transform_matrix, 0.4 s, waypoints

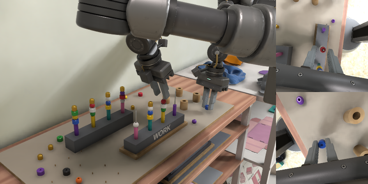R 381 -27 41, 2 14 -99, 98 -18 0, 18. L 425 215 158, -4 -40 -91, -99 10 0, 28. Base. Camera -70 906 521, 60 -70 -39, -76 -65 0
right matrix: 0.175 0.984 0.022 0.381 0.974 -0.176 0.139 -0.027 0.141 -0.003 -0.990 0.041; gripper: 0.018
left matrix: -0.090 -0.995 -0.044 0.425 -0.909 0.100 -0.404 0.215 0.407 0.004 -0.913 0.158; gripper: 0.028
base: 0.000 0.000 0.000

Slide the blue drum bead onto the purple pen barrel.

right matrix: 0.157 0.987 0.020 0.389 0.977 -0.158 0.140 0.008 0.142 -0.003 -0.990 0.081; gripper: 0.013
left matrix: -0.109 -0.993 -0.041 0.475 -0.939 0.117 -0.324 0.288 0.327 0.003 -0.945 0.184
